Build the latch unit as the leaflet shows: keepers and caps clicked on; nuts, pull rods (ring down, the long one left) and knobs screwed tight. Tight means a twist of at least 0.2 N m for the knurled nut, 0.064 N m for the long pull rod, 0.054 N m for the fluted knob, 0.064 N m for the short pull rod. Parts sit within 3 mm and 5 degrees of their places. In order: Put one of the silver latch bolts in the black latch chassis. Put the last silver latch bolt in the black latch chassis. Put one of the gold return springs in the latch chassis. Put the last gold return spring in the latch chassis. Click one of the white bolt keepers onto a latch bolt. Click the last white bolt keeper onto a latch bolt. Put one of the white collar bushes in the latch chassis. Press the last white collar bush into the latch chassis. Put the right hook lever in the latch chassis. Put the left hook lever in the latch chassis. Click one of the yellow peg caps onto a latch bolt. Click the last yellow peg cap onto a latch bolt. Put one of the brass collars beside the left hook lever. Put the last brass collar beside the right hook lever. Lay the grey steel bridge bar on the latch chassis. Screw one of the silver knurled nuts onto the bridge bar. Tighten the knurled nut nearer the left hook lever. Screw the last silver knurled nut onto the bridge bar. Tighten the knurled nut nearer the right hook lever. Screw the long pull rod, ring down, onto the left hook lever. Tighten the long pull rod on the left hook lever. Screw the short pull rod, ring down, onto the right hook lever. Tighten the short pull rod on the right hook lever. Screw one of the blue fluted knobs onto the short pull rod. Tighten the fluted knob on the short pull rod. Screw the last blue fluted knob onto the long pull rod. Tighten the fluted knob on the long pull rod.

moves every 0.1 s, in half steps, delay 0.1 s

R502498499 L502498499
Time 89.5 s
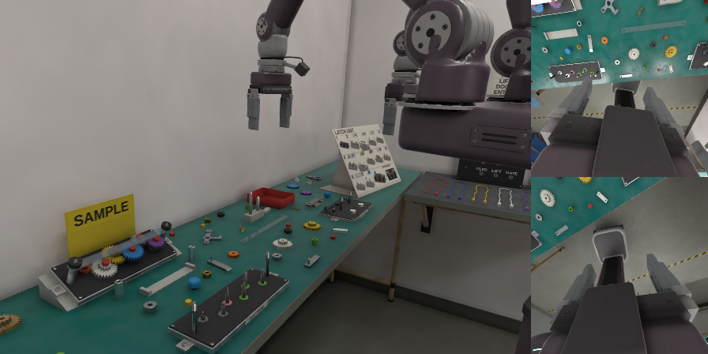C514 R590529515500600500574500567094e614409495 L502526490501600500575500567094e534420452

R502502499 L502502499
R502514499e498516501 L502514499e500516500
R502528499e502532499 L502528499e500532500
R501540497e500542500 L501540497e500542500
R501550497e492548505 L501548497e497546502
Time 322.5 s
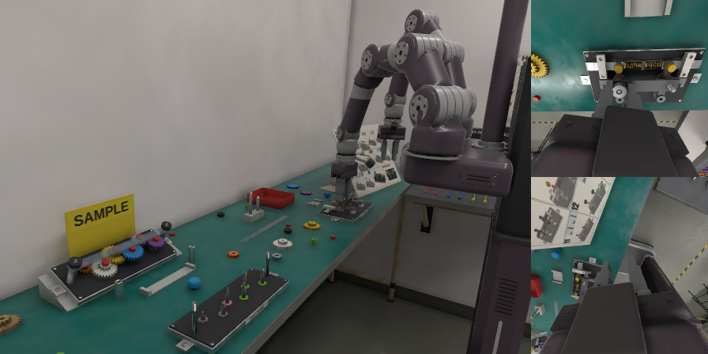C514 R622569623500600501600500495031e630445601 L570596574500600499577501564025e580480539

L500498500502618499500
L500498500502618499500
L500498500501618502500
L501498502501618502500
L501498502502618499500
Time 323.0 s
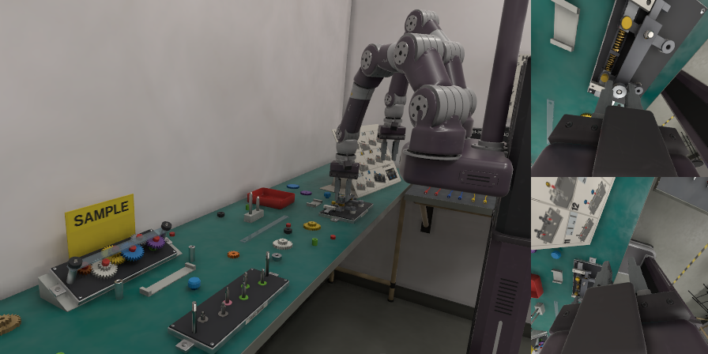C514 R622569623500600501600500495031e630445602 L569596574500600499591500459024e580480539

L503498501502618499500
L503498501500618500500
L502498499500618500500
L502498499502618499500
L502498499502618499500
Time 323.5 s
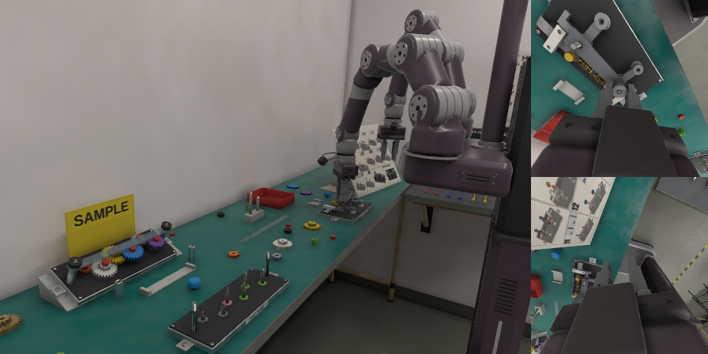C514 R622569623500600501600500495031e631445601 L569596574500600499503499400024e580480539

L502498499502618499500
L502498499502618499500
L502498499502610499500
L502498499502568499500
L502498499502524499500
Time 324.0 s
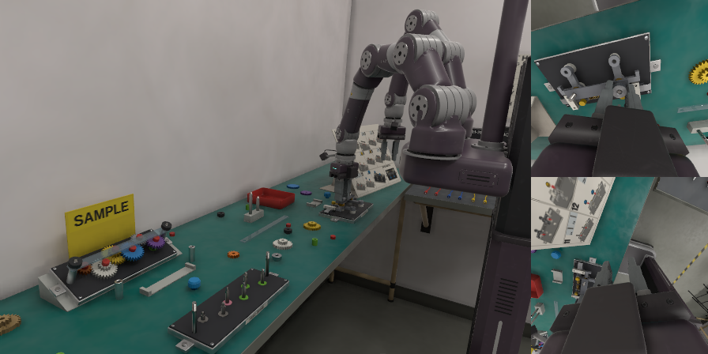C514 R622569623500600501600500495031e631445601 L569597574500600499415500447024e580480539

hold
hold
L502498499500500500515
L502498499500500500510
L501498497502500499500
hold
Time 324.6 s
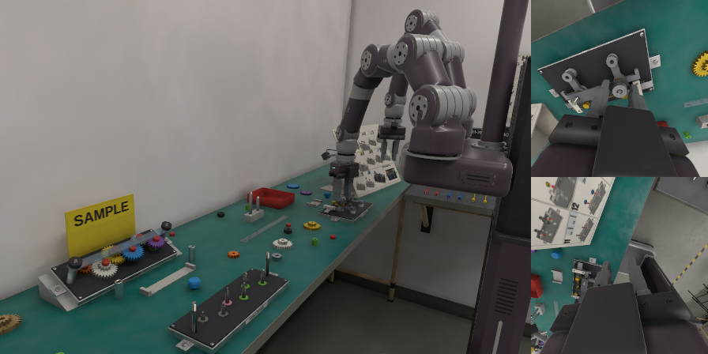C514 R622569623500600501600500495031e631445601 L570596574500600499413500451034e580480540

L501498497500492500500
L501498497500450500500
L501498497500406500500
L501498497500386500500
L501498497500382500500
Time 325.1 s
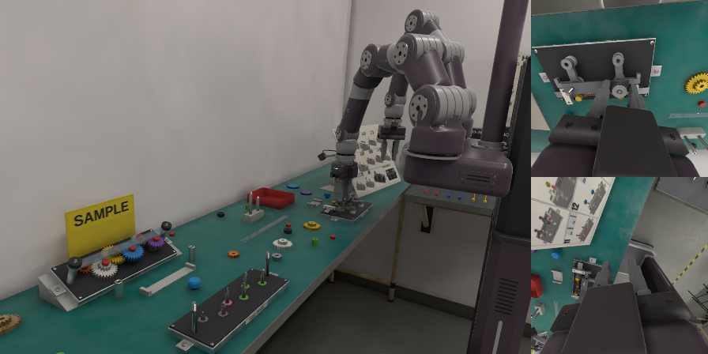C514 R622569623500600501600500495031e630445601 L569596574501600499436500423034e580480539

L501500497500380500500
L501500497500382500500
L501498497500382500500
L502498499500382500500
L502498499500382500500
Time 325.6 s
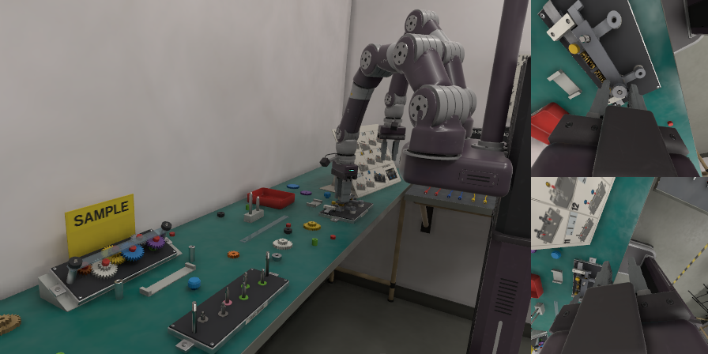C514 R622569623500600501600500495031e630445601 L569597574501600500531500405034e580480539

L501498497500382500500
L501498497500382500500
L501498497500382500500
L501498497500382500500
L501498497500382500500
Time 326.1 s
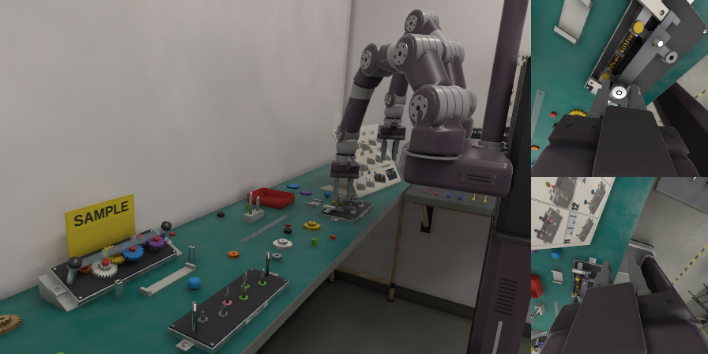C514 R622569623500600501600500495031e630445601 L569596574500600500600500497034e580480540

L501500497500382500500
L502498499500382500500
L502498499502382499500
L501498497502384499500
L500498496500382500500
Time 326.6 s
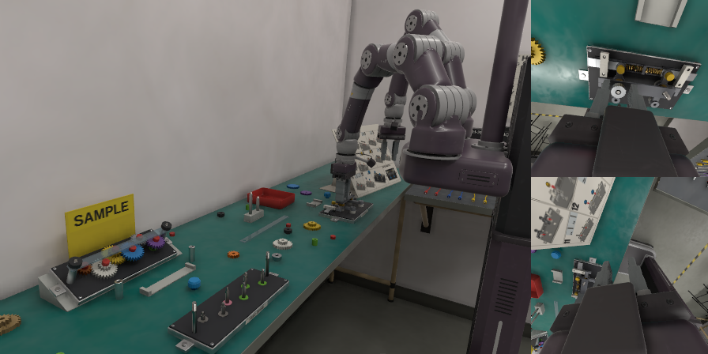C514 R622569623500600501600500495031e630445601 L570596574500600499546501589034e580480540

L501498497500382500500
L502498499500382500500
L502498499500382500500
L501498497500382500500
Re498500501 L501500497501382502500e503504493
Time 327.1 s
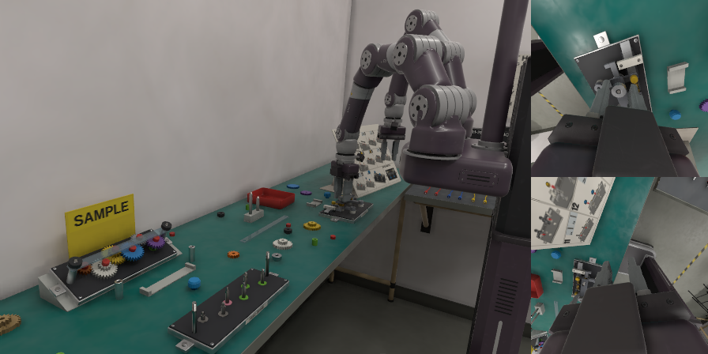C514 R622569623500600501600500495031e630445601 L570596574500600499441501581034e580480540

L501500497501382502500
L501498497500390500500
L501498497500432500500
L501498497500476500500
hold
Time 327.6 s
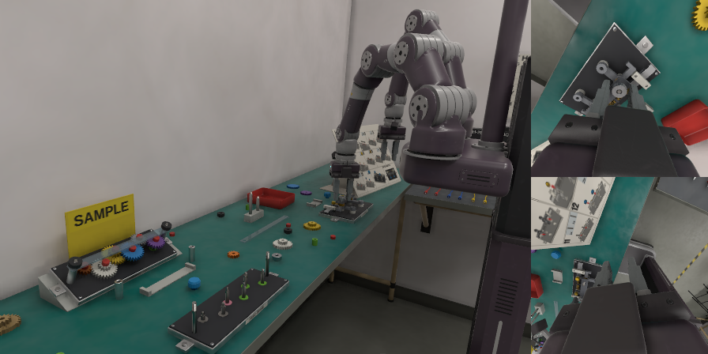C514 R622569623500600501600500495031e630445602 L569596574500600499400500497034e580481539

hold
L501498497501502502465
hold
hold
hold
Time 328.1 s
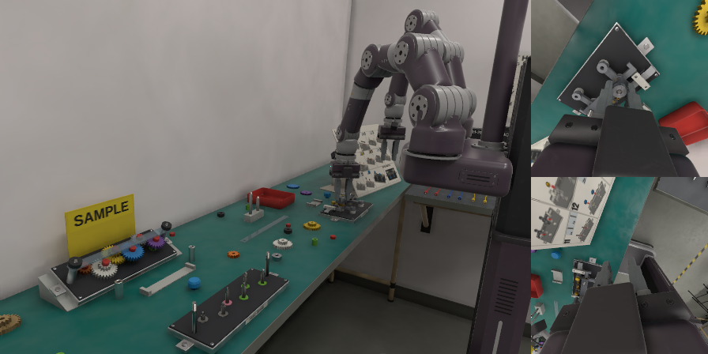C514 R622569623500600501600500495031e630445602 L569596574500600499400500496025e580480539

L501500497500526500500
L501500497500574500500
L501500497500608500500
L501500497500618500500
L501500497500618500500
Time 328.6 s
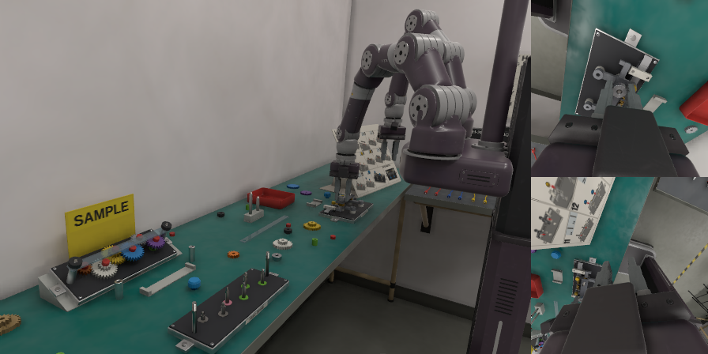C514 R622569623500600501600500495031e630445602 L570596574500600499409500542025e580480539

L501500497500618500500
L501500497500618500500
L499500498500618500500
L499500498500618500500
L499500498500618500500
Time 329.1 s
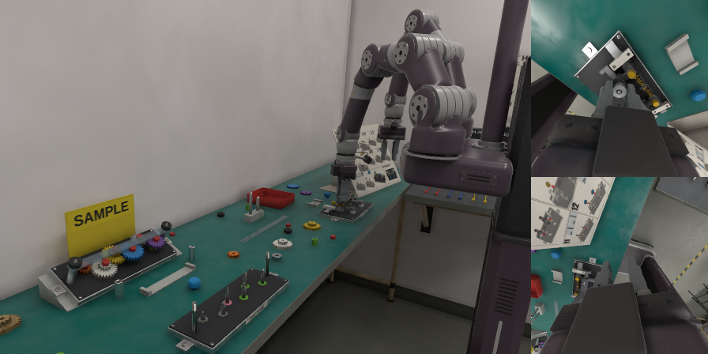C514 R622569623500600501600500495031e630445602 L570596574500600500498500600025e580480539

L499500498500618500500
L500500500500620500500
L500500500500620500500
L500500500500618500500
L500500500500618500500
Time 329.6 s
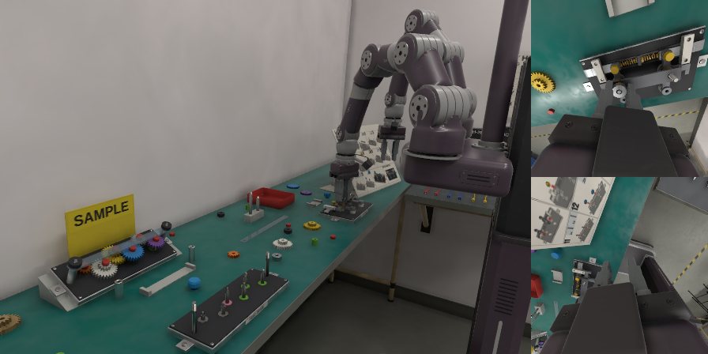C514 R622569623500600501600500495031e630445602 L570597574500600499589500545025e580480539

L500500500500618500500
L500500500500618500500
L500500500500618500500
L502500499502618499500
L502500499502618499500
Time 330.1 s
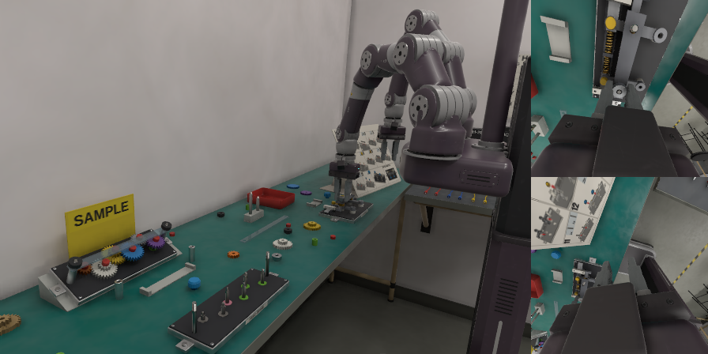C514 R622569623500600501600500495031e630445602 L569597574500600499580499440025e580480539

L502500499500618500500
L502500499501618502500
L502500499502618499500
L502500499502618499500
L502500499500618500500
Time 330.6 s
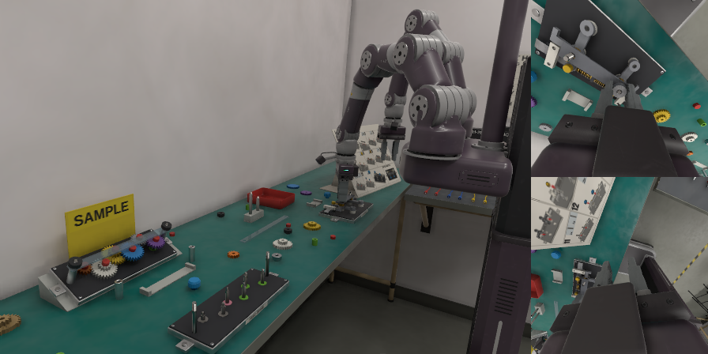C514 R622569623500600501600500495031e630445602 L569597574500600499481499402025e580480539

L502500499500618500500
L502500499502594499500
L502500499502544499500
L501500497502510499500
hold
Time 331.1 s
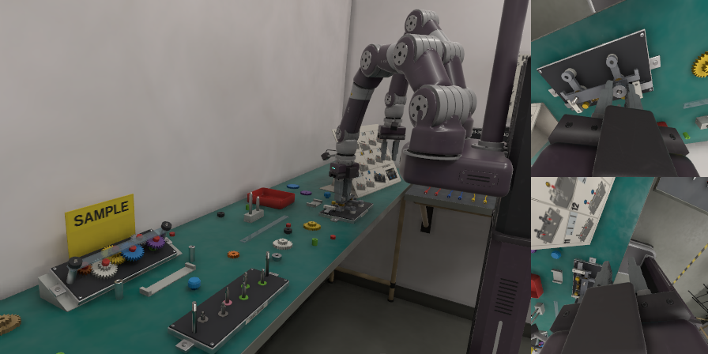C514 R622569623500600501600500495031e630445602 L569597574500600499413500451025e580480540

hold
L501500497500500500514
L501500497500500500510
hold
L502498499
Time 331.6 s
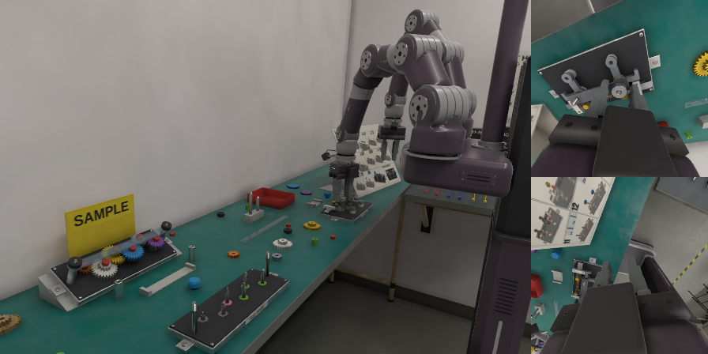C514 R622569623500600501600500495031e630445602 L569597574500600499412500452037e580480540

L502498499500472500500
L501498497500426500500
L501498497500394500500
L501498497500382500500
L501498497501382502500
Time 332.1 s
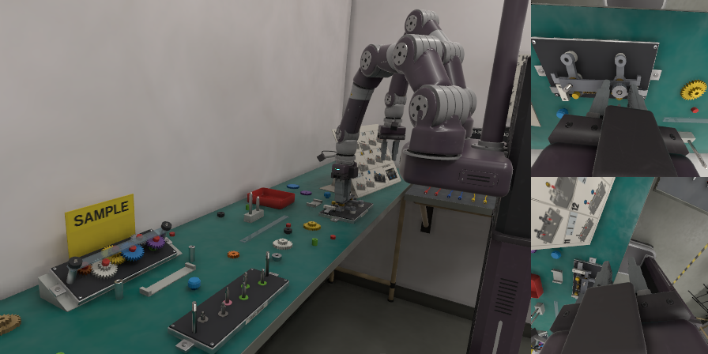C514 R622569623500600501600500495031e630445602 L569597574501600499444500417035e580480540

L501498497501382502500
L502498499500382500500
L502498499500382500500
L501498497500380500500
L501498497500382500500
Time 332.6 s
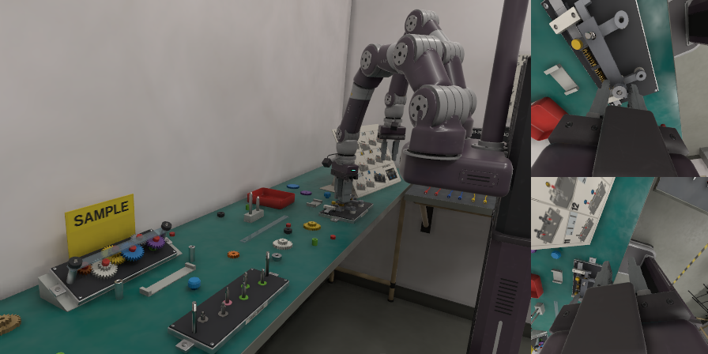C514 R622569623500600501600500495031e630445602 L570597574500600499551499414035e580480540

L499498498500382500500
L501498497500382500500
L501498497500382500500
L501498497500382500500
L501500497502382499500
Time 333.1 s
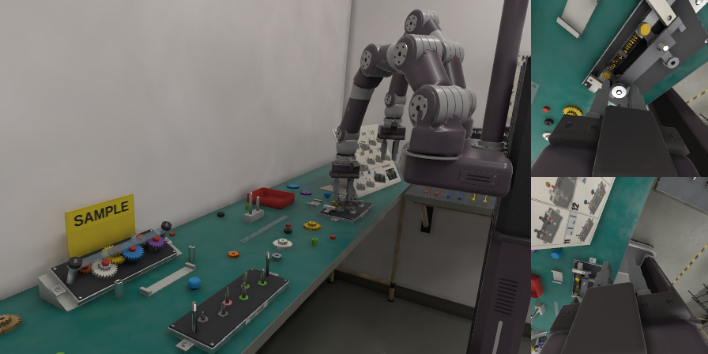C514 R622569623500600501600500495031e630445602 L570597574500600499600500508035e580480540

L501500497502382499500
Re498500501 L502498499500382500500e503504493
L502498499500382500500
L501498497500382500500
L501498497500382500500
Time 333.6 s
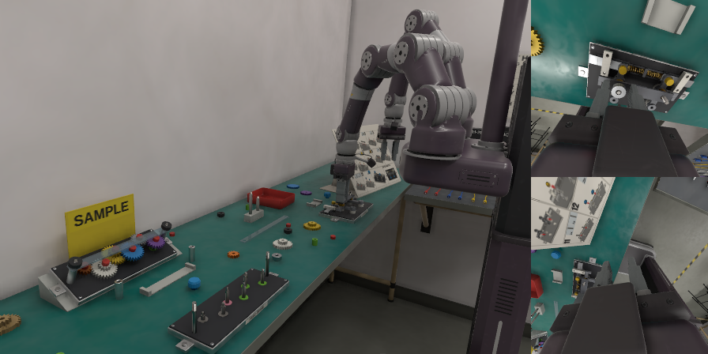C514 R622569623500600501600500495031e630445602 L570597574500600499547500588035e580481539

L501498497500382500500
L501498497500382500500
L501498497500382500500
L501498497501382502500
L501498497501380502500
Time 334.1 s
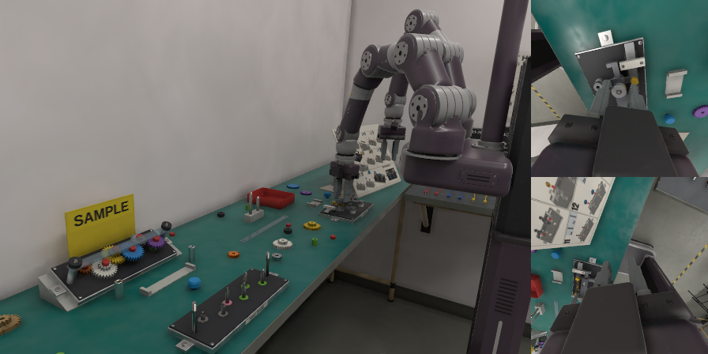C514 R622569623500600501600500495031e630445602 L570597574501600499433501574035e580481539

L501498497502382499500
L501498497502410499500
L501500497500456500500
hold
hold
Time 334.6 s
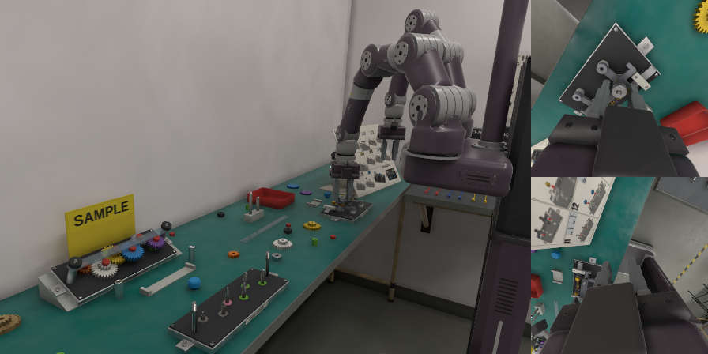C514 R622569623500600501600500495031e630445602 L570597574501600500400501496035e580480539

hold
L502498499500500500465
hold
L501498497
hold
L501498497501528502500
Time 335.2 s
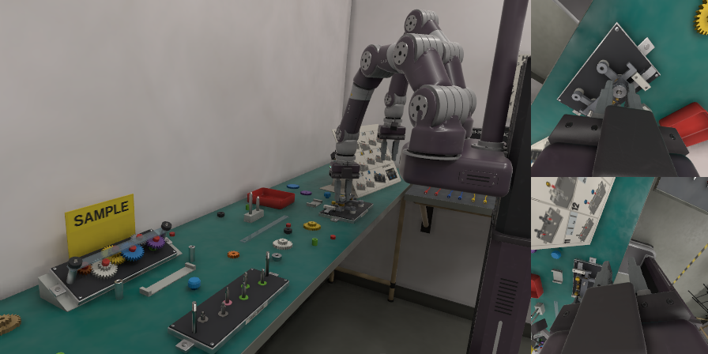C514 R622569623500600501600500495031e630445602 L569597574501600499400501496025e580481539

L501498497501574502500
L501498497500606500500
L501498497500616500500
L501498497500618500500
L501498497500618500500
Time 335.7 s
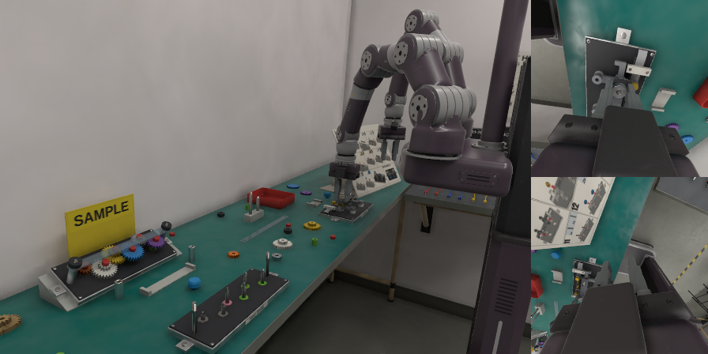C514 R622569623500600501600500495031e630445602 L570597574500600500421500561025e580481539

L501498497500618500500
L501498497500618500500
L499498498500618500500
L499498498500618500500
L499498498500618500500
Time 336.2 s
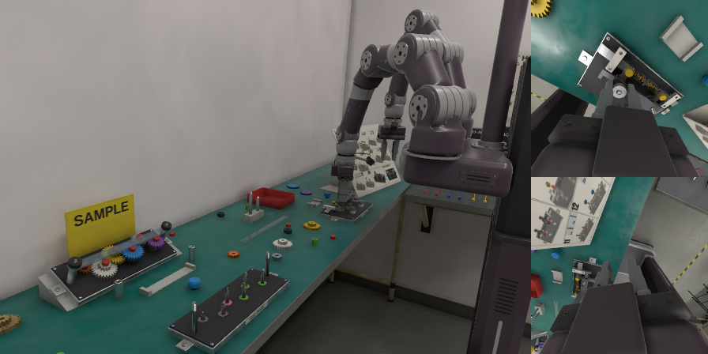C514 R622569623500600501600500495031e630445602 L570597574501600499520500598025e580481539

L500498500500618500500
L500498500500618500500
L500498500500618500500
L500498500500620500500
L500498500500618500500
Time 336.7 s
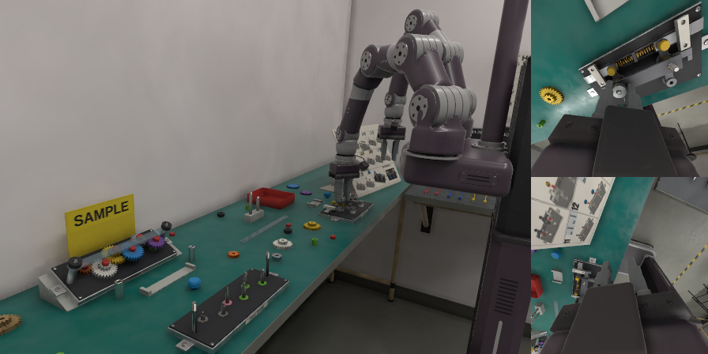C514 R622569623500600501600500495031e630445602 L570597574501600499597500525025e580481539

L500498500502618499500
L502498499502618499500
L502498499502618499500
L502498499501618502500
L502498499501616502500
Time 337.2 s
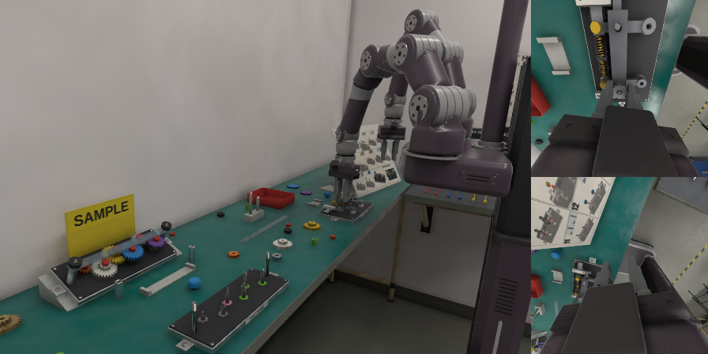C514 R622569623500600501600500495031e630445602 L569597574500600499564499424025e580481540

L502498499500618500500
L502498499502620499500
L502498499502618499500
L502498499500618500500
L502498499500618500500
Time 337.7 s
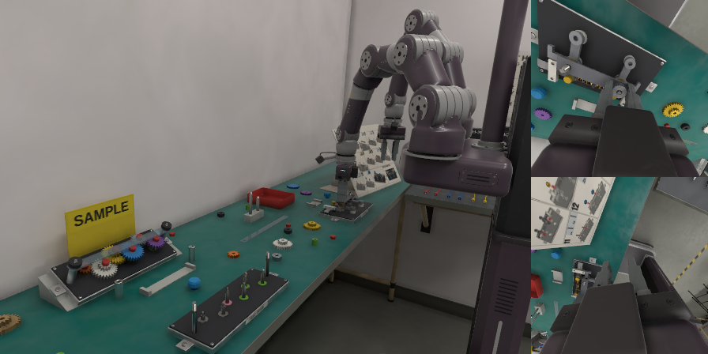C514 R622569623500600501600500495031e630445602 L569597574500600499460499408025e580481540

L502498499500592500500
L502498499500544500500
hold
hold
L502498499500500500515
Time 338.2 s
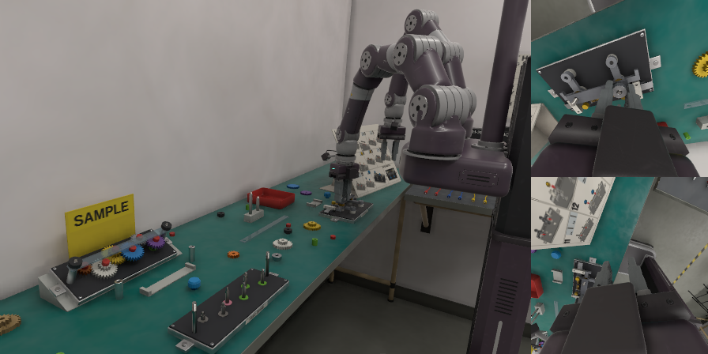C514 R622569623500600501600500495031e630445602 L569597574500600499413500450025e580481540

L502498499500500500510
L502498496500492500500
L500498496500454500500
L500498496500412500500
L501498497500394500500
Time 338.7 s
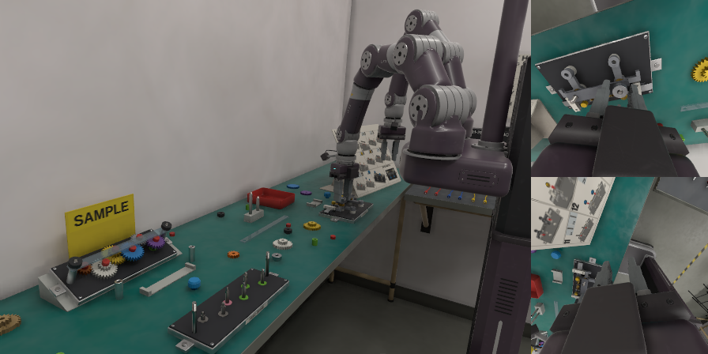C514 R622569623500600501600500495031e630445602 L570597574500600499421500439035e580480540

L501498497500390500500
L501498497500390500500
L501500497500392500500
L501498497501392502500
L501498497501390502500
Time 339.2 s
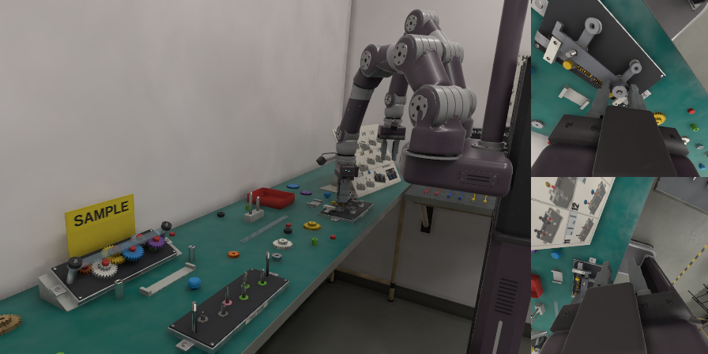C514 R622569623500600501600500495031e630445602 L570597574500600499511499401035e580480540

L502498499500390500500
L502498499500392500500
L501498497500392500500
L501498497500390500500
L501498497500392500500
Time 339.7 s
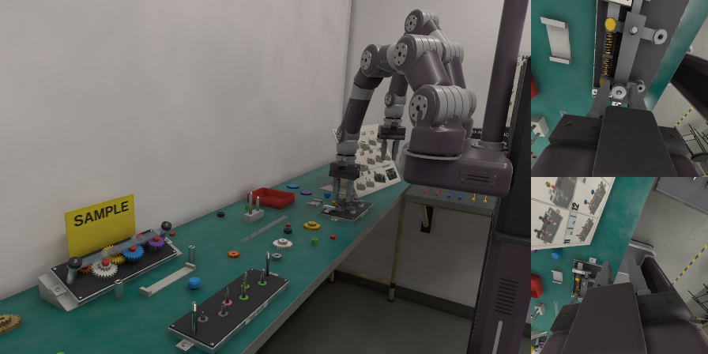C514 R622569623500600501600500495031e630445602 L570597574500600499591500458035e580480540

L501498497502392499500
Re498500501 L501500497502390499500e501506494
L501500497500390500500
L501498497500390500500
L502498499500400500500
